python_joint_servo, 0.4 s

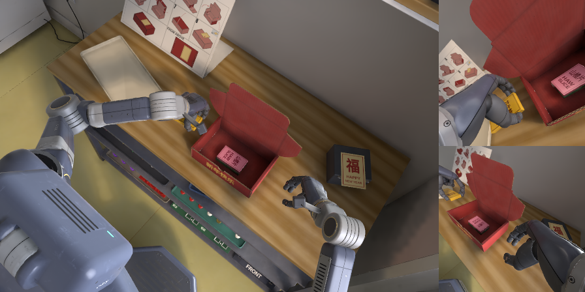R joints 62 70 -71 94 90 -70 11, 509 -194 967, -17 39 -90, 93 38 -1, 24, tips 15 27 124, 24 67 125, 7 67 125, -10 40 66, -22 39 60. L joints 43 64 -72 105 37 -90 50, 528 166 929, 0 0 -100, -100 -6 0, 45, tips 16 -15 125, 23 -76 125, 7 -75 125, -10 -43 55, -22 -42 51. Torso joints 532. Base. Camera 104 -196 1889, 38 23 -89, 65 -76 8
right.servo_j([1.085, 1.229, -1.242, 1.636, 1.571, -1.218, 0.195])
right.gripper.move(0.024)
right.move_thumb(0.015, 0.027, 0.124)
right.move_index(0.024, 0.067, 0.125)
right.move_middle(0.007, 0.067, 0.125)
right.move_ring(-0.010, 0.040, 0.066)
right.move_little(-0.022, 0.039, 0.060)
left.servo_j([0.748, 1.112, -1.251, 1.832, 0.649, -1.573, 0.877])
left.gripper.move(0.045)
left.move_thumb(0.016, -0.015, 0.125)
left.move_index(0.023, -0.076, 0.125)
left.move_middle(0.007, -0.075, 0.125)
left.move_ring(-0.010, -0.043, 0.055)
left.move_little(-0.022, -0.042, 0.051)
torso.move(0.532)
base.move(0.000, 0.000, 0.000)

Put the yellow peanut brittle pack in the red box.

right.servo_j([1.085, 1.230, -1.241, 1.637, 1.572, -1.219, 0.196])
right.move_thumb(0.015, 0.028, 0.124)
right.move_index(0.024, 0.066, 0.125)
right.move_ring(-0.010, 0.040, 0.065)
right.move_little(-0.021, 0.039, 0.059)
left.servo_j([0.419, 1.163, -1.244, 1.714, 0.585, -1.652, 1.084])
left.gripper.move(0.030)
left.move_thumb(0.017, -0.031, 0.123)
left.move_index(0.023, -0.068, 0.124)
left.move_middle(0.006, -0.068, 0.123)
left.move_ring(-0.010, -0.043, 0.056)
left.move_little(-0.021, -0.042, 0.051)
